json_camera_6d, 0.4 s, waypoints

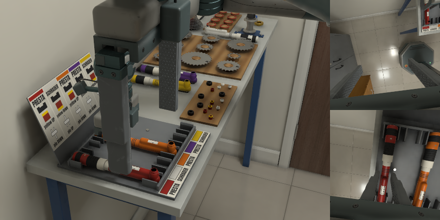R -107 127 1027, -1 85 53, 37 -49 79, 31. L -22 22 515, 0 85 53, 38 -49 79, 128. Base. Camera 1542, 1 -85 -53
{"right": {"position": [-0.107, 0.127, 1.027], "rotation": [-0.927, -0.208, 0.311, 0.374, -0.486, 0.790], "gripper": 0.031}, "left": {"position": [-0.022, 0.022, 0.515], "rotation": [-0.924, -0.205, 0.322, 0.382, -0.487, 0.785], "gripper": 0.128}, "base": [0.000, 0.000, 0.000]}

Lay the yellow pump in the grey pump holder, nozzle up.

{"right": {"position": [-0.093, 0.058, 1.060], "rotation": [-0.928, -0.207, 0.311, 0.373, -0.487, 0.790], "gripper": 0.031}, "left": {"position": [-0.022, 0.022, 0.515], "rotation": [-0.924, -0.206, 0.321, 0.382, -0.486, 0.786], "gripper": 0.128}, "base": [0.000, 0.000, 0.000]}
